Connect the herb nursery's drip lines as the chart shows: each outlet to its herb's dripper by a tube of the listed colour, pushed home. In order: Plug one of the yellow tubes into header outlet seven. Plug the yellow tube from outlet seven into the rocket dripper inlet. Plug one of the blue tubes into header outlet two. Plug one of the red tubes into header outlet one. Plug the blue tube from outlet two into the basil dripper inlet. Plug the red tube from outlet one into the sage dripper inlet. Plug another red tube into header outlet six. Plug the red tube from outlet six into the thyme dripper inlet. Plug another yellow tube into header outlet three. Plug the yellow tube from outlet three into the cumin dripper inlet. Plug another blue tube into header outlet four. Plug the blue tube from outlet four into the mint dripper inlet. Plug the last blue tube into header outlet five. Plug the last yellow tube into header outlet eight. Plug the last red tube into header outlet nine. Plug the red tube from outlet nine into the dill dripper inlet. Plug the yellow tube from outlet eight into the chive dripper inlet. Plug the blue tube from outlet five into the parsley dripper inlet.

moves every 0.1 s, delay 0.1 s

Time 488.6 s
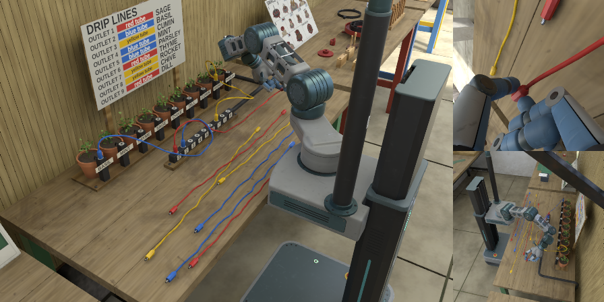C535 R554710670566575508445541573005t500471661i483500622m500494644r523500594e527632612

Rt500519492m500498498
Rt500522490m500496497
Rm500494496
Rt500521490m500491494
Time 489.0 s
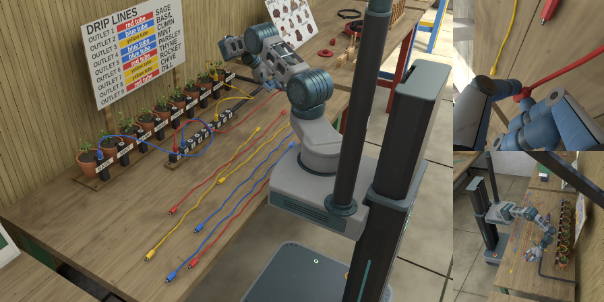C535 R554710670566575508445541573004t500475660i483500623m500498646r523500594e527632612

Rt500521490
Rt500521490m500490492
hold
hold
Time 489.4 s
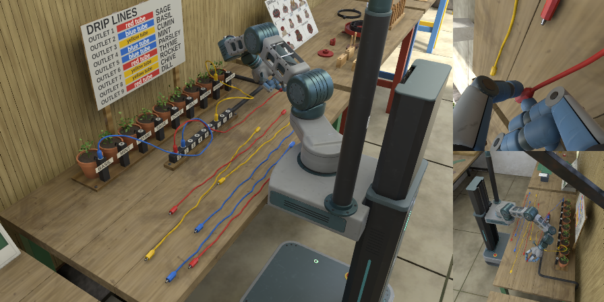C535 R554710670566575508445541573004t500478659i483500623m500500648r523500594e527632612

hold
R503494488500501503500e515484493
R507488475501503505500e528469484
R513481462501505508500
